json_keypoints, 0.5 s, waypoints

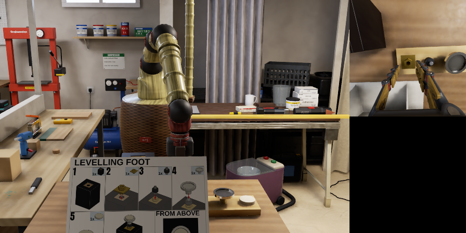R 746 267 99, -1 0 -100, -21 98 0, 50. Camera 1952 456 666, -96 -16 -25, -17 99 0
{"arm": {"points": [746.5, 267.3, 219.4, 753.1, 233.1, 99.4, 738.2, 301.4, 99.5]}}

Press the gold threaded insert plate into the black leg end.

{"arm": {"points": [743.7, 268.6, 175.7, 750.2, 234.3, 55.7, 735.3, 302.6, 55.7]}}
